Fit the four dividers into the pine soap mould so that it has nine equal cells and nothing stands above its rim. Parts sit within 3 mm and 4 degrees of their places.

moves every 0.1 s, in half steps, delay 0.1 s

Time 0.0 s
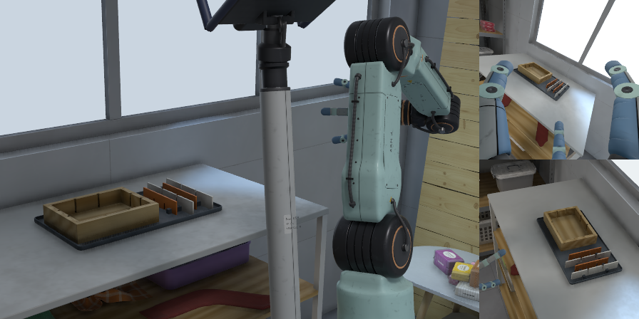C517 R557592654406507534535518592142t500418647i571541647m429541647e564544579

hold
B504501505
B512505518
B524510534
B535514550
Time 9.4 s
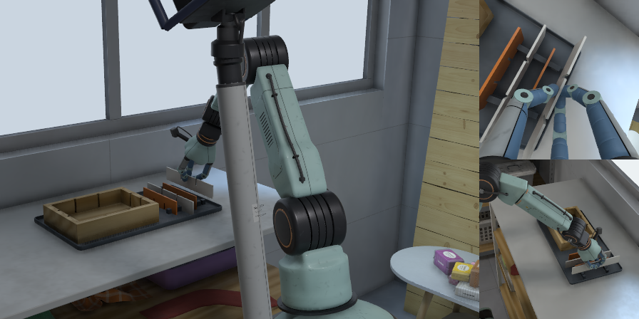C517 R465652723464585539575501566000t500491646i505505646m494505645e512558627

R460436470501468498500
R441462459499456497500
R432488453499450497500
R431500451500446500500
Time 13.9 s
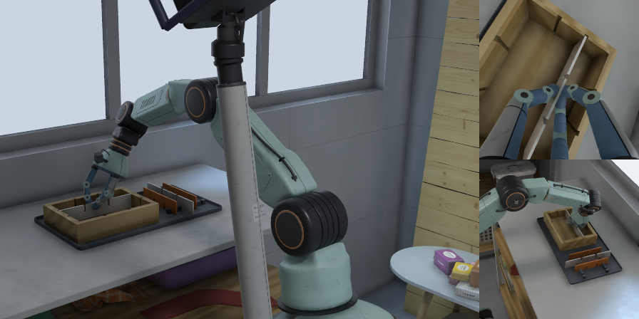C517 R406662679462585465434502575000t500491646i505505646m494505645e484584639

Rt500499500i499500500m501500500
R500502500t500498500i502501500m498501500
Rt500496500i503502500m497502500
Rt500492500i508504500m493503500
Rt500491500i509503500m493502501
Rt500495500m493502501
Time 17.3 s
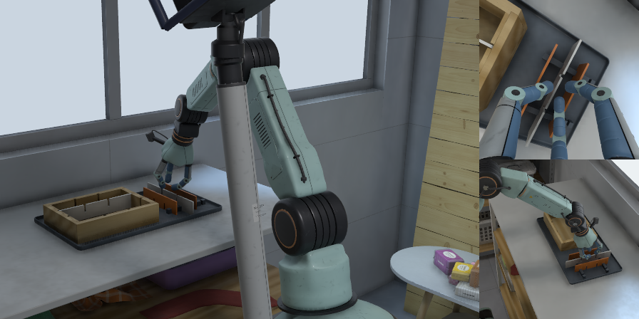C517 R452660712473592530575501566021t500481647i516510646m484509646e505560627

R500524500
R500524500
R500520500
R500512500
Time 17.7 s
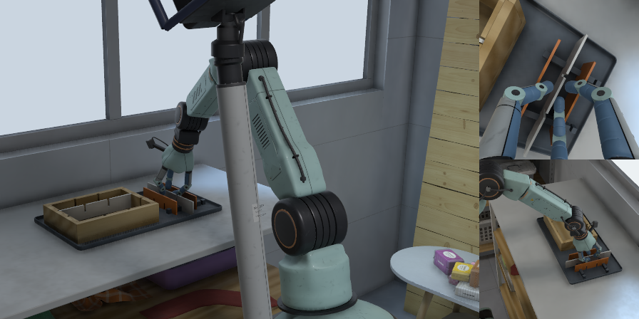C517 R452664712473592529575501566021t500481647i516510646m484509646e504561629

R500508500
hold
R500502500
hold
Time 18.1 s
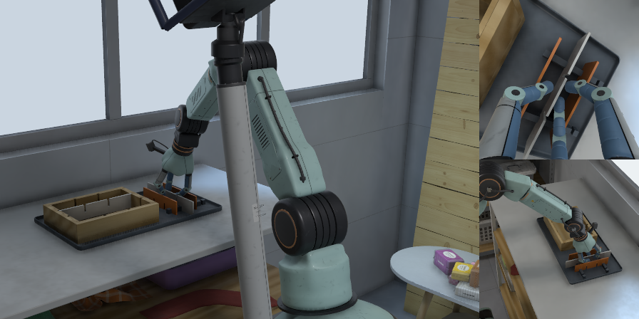C517 R452665712473592530575501566021t500481647i516510646m484509646e504562629

hold
Rt500505500i496497500m504497500
hold
Rt500505500i496497500m504497500
Rt500505500i496497500m504498500
Rt500505500i496498500m504498500
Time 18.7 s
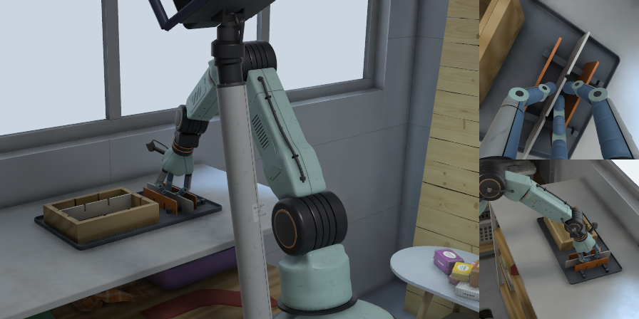C517 R452665712473592530575501566010t500487647i512507647m488507647e504562629

Rt500505500i495498500m505497500
Rt500499500i499500500m505497500
Rt500499499m506496499
Rt500507497i494495496m506495496
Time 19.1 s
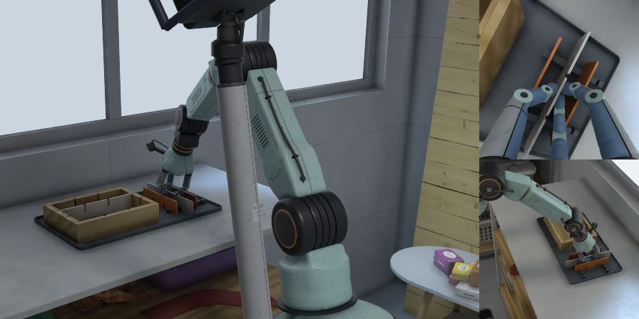C517 R452665712473592530575501566006t500488647i510506647m492506648e504562629

Rt500518492i481488488m518489487
Rt500526485i472483478m527483476
Rt500527482i471482474m529481472
Ri472482475
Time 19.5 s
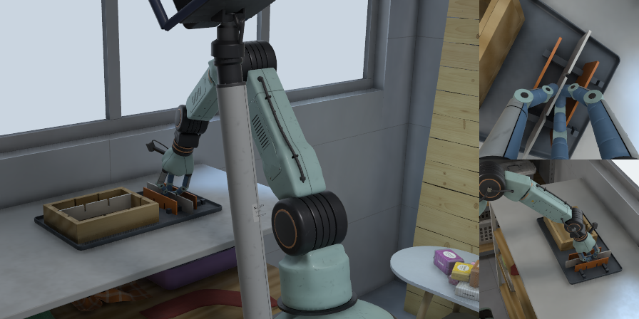C517 R452665712473592530575501566000t500491647i506505645m495505646e504562629

R500496500
R500488500i472482475
R500476500
R500464500
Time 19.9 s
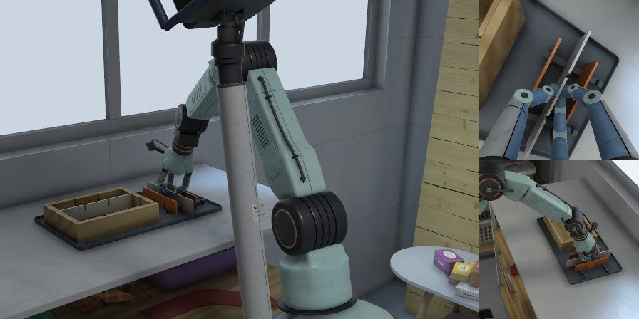C517 R452663712473592529575501566000t500491646i505505645m495505646e505561628

R500444500
R498428499500498500500
R487426484498484499500
R473436470499468497500
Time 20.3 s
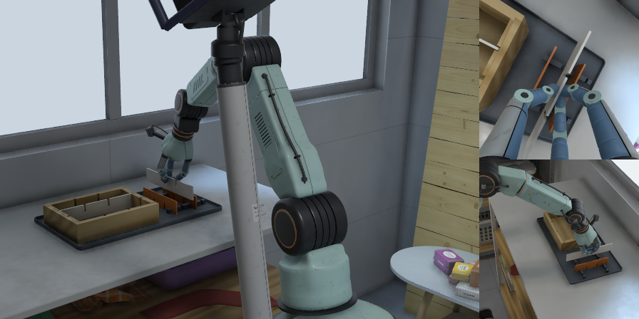C517 R451648711471592528572501569000t500491646i505505645m495505646e507557623

R462464460501456498500
R457488454501448498500
R456500451499446497500
R454502451498446499500
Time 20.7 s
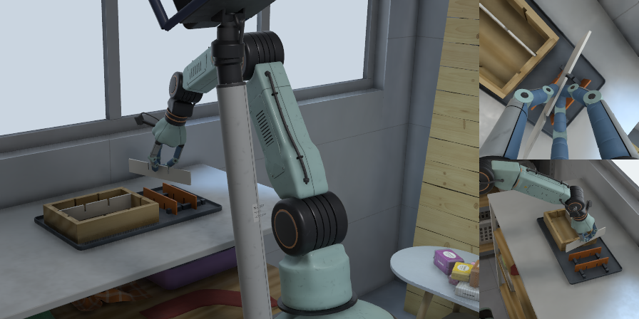C517 R443643702466592518546500589000t500491646i505505645m495505646e506556621

R456500453498446499500
R456500453499448497500
R454502451499446497500
R454502451500446500500
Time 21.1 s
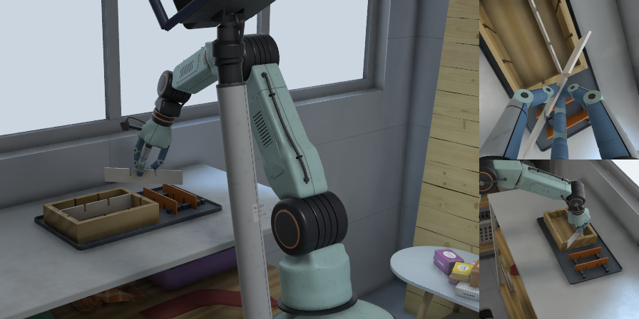C517 R433644691463593503508500600000t500491646i505505645m495505646e503558622

R456500453500446500500
R454500451499446497500
R454500451499448497500
R456502453499448497500
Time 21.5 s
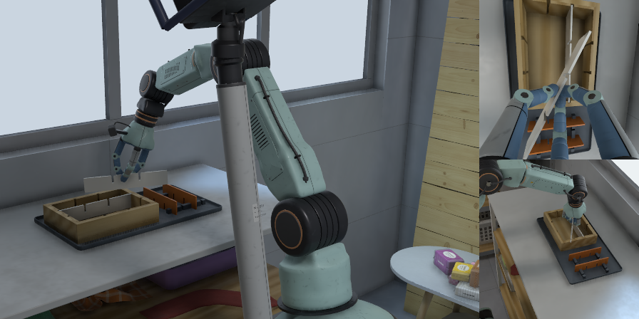C517 R423644680466593488467500594000t500491646i505505645m495505646e497562624

R457502454498450499500
R462504460498456499500
R474518473500472500500
R489530489500488500500
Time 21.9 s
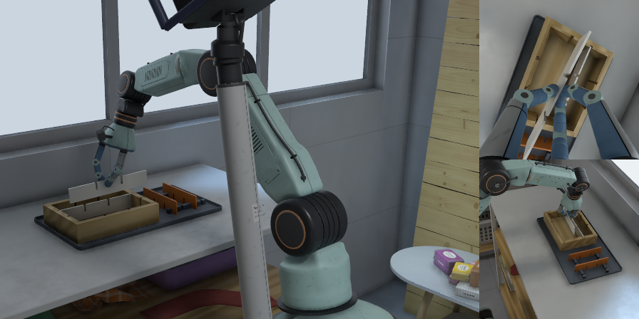C517 R415645670474594477436502577000t500491646i505505645m495505646e491567626

R497522497
R500506500500498500500
hold
hold
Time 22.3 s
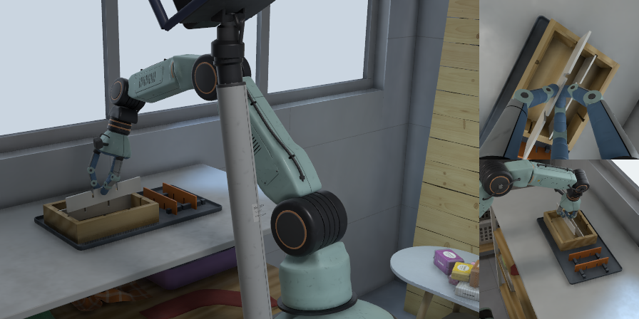C517 R414648670475594476434502575000t500491646i505505645m495505646e490568626

R501504503498502499500
R503506503496504500500
R503508503
R502508501
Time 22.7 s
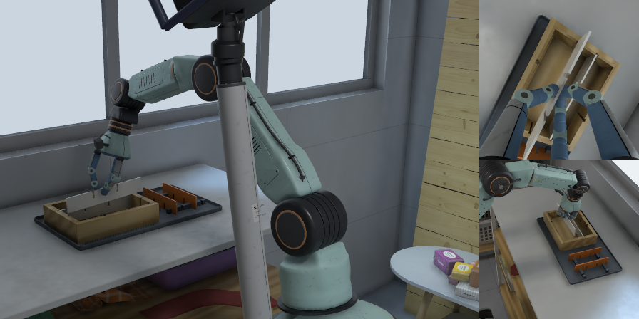C517 R414649670474593474435503576000t500491646i505505645m495505646e490568627

R500510500
R500512500
R498510499
R499506497
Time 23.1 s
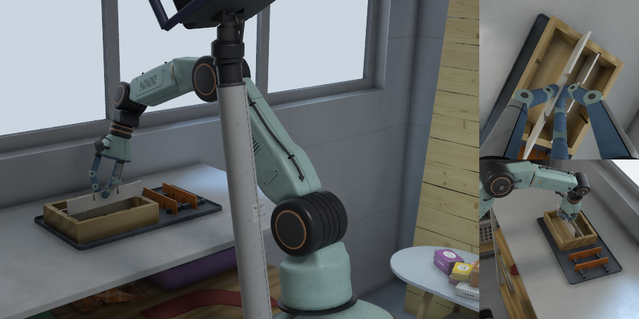C517 R414652670474593474435503576000t500491646i505505645m495505646e489569627

R499506497
R498506499497500501500
R500506500
R500508500497500503500
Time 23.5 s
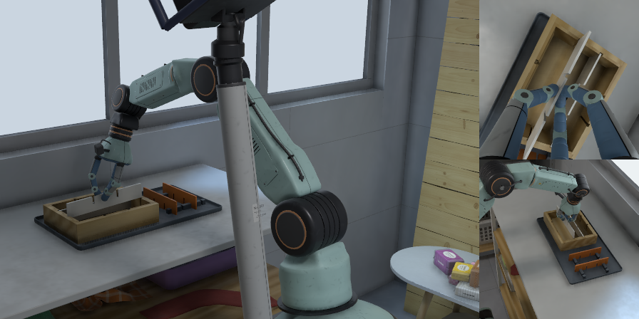C517 R414653670474593473435504576000t500491646i505505645m495505646e489569628

R502510501
R502514501499500504500
R502520501499500504500
R502524501
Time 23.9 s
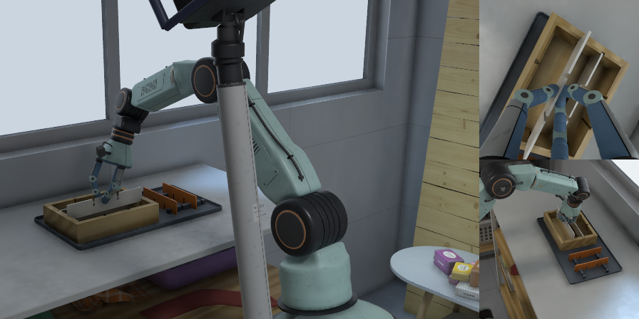C517 R414656670472592472435503576000t500491646i505505645m495505646e489570629

R502528501
R502526501
R502520501
R500514500
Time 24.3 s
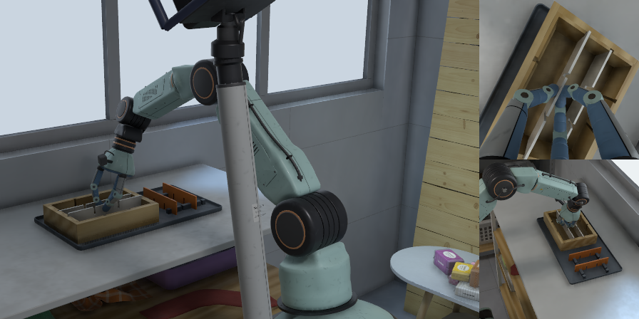C517 R415661670471591472435503576000t500491646i505505645m495505646e488572630

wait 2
R500502500t500520488i478486483m522485482
Rt500507497i492495495m508495495
Rt500499500i501500500m499500500
Rt500497500i502501500m497501500
Rt500495500i504502500m496502500
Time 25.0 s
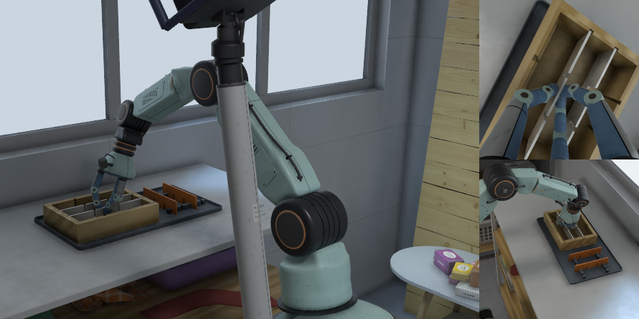C517 R415662670471591472435503576003t500490647i507506646m494506647e488572630

Rt500491499i508503500m491503500
Rt500493500i509503501m490503500
Rt500496500m493502500
R500494500i503501500m497501500
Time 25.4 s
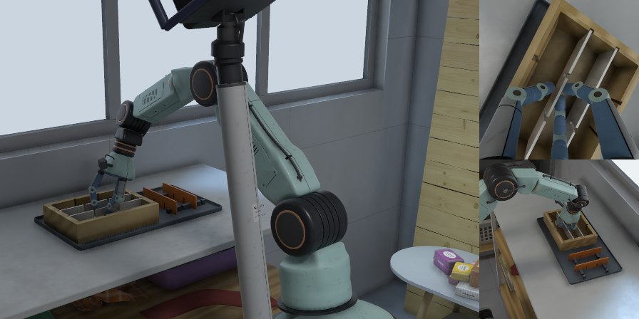C517 R415663670471591472435503576019t500481646i514509646m485509646e488572630

R500474500i501500500
R501454503498504499500
R514452514500518496500
R525462529499534491500
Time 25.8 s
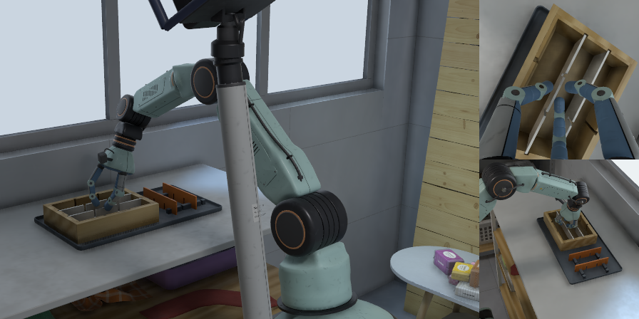C517 R415656671471592472437504578022t500481647i516509646m484510646e490569629

R532478535500544489500
R536494539500550489500
R538498542500552487500
R538498542499554487500
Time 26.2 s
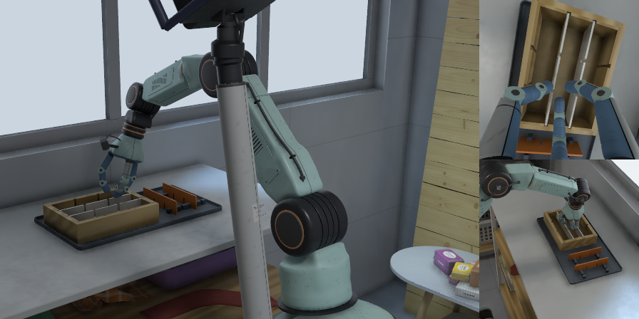C517 R423652679470594482467508594022t500481647i516509646m484510646e495565628

R538498542499554487500
R536500539500552487500
R536500541500552487500
R536500541500552487500
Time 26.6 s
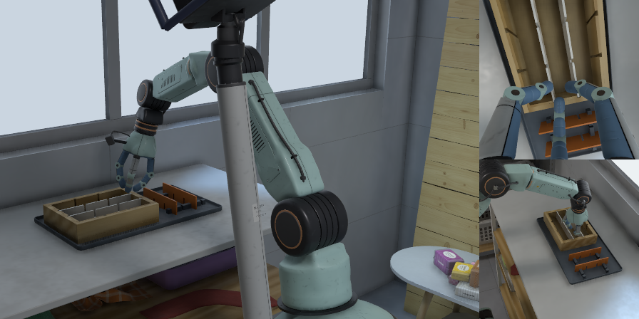C517 R431652688475596493508510599022t500481647i516509646m484510646e497564628

R536500541500552487500
R536498541500554487500
R536498541500552487500
R536500541499552487500
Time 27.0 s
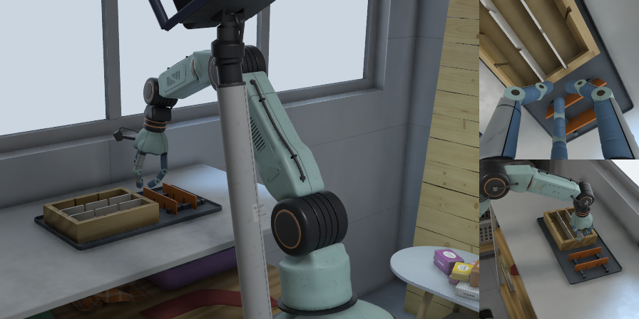C517 R439651698483598501547507588022t500481647i516509646m484510646e498565630

R533504538499548487500
R530510535500542487500
R518524522501528492500
R505534508
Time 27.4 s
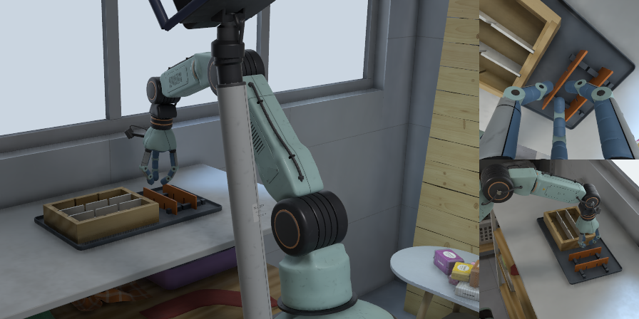C517 R446654706493600505575502566022t500481647i516509646m484510646e497568633

R502526501
hold
hold
hold
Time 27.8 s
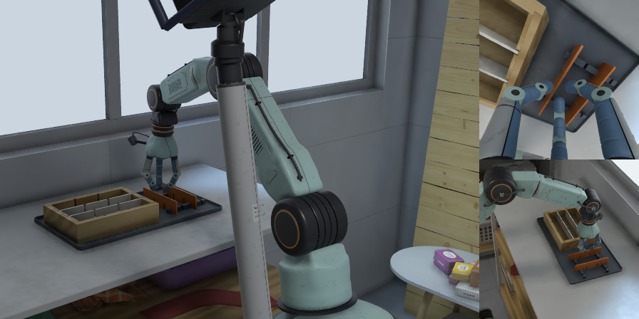C517 R447657706494600505576501565022t500481647i516509646m484510646e497569634

R498508499501502498500
R500516500
R501522498503500499500
R501522498
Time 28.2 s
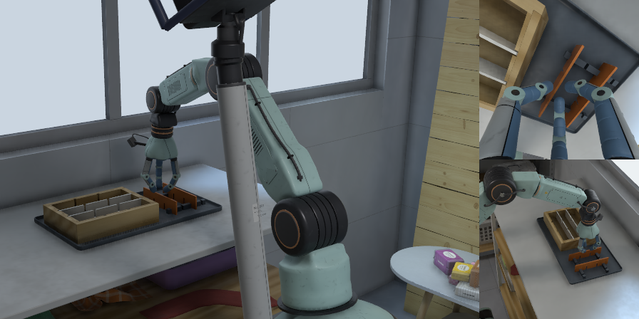C517 R447660706495600506576500565022t500481647i516509646m484510646e496570634

R500518500
R500514500
R500508500
R500504500
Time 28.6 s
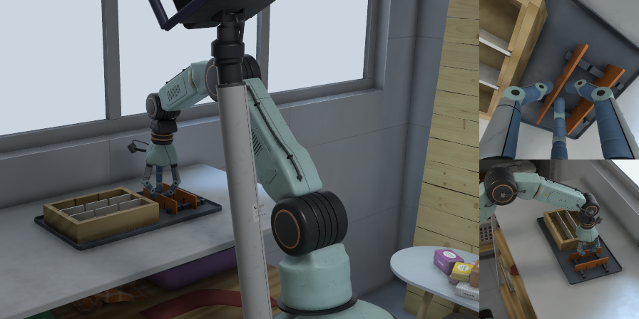C517 R447663706495600507576500565022t500481647i516509646m484510646e496570635

hold
R500502500
hold
R500500500
Rt500505500i496498500m503498500
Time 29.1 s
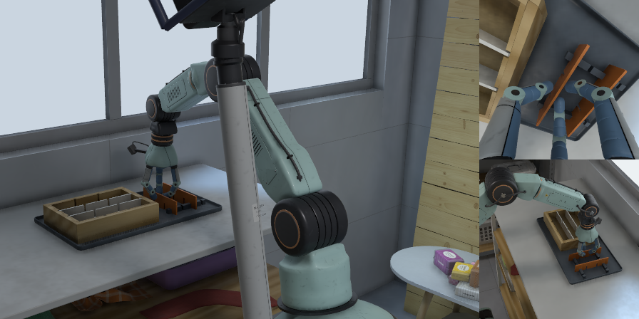C517 R447664706495600507576500565022t500481647i516509646m484510646e496570635

hold
Rt500505500i496498500m503498500
Rt500505500i496498500m504497500
Rt500505500i496498500
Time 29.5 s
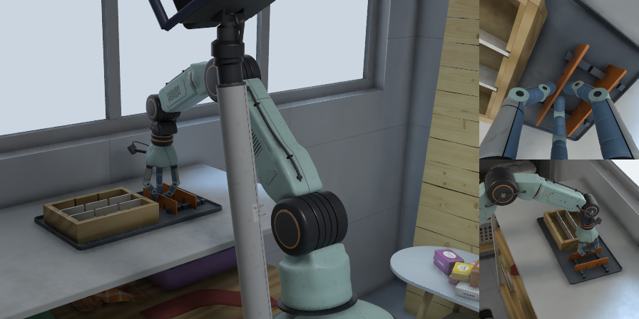C517 R447664706495600507576500565012t500487647i512507646m487508646e496570635

Rt500505500i496497500m504498500
Rt500500499i496497500m504497500
Ri501500500m505497500
Rt500500499m505497499
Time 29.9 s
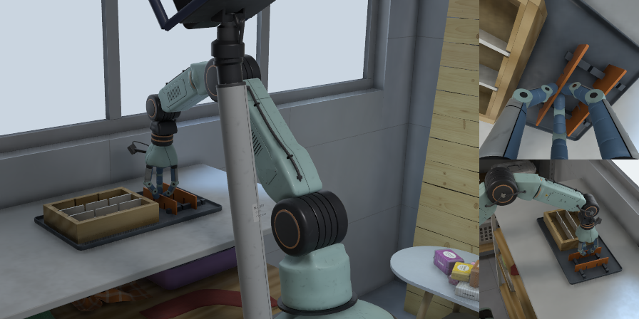C517 R447664706495600507576500565007t500487647i510506647m491506647e496570635

Rt500501500m505496500
Rt500505498i492495496m507495496
Rt500515492i480488487m518489486
Rt500524485i471483477m527483475
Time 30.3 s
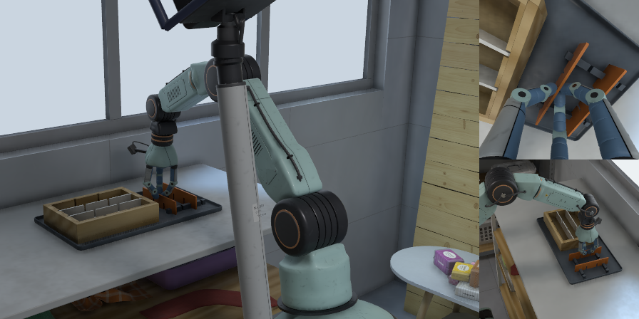C517 R447664706495600507576500565001t500489646i507504645m495504646e496570635

Rt500525483i471483475m528483473
hold
R500496500t500524484m528483474
R500488500
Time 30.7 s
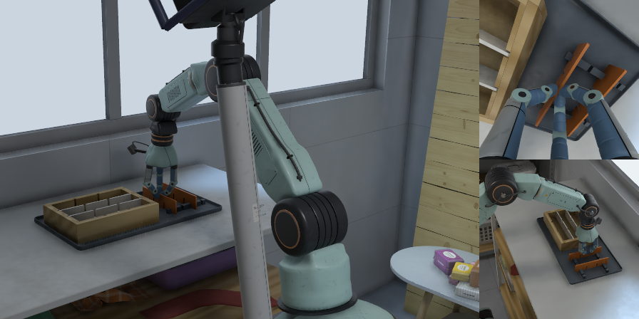C517 R447663706495600507576500565000t500490645i506504645m495504646e496570635

R500476500
R500464500
R500444500
R495426496
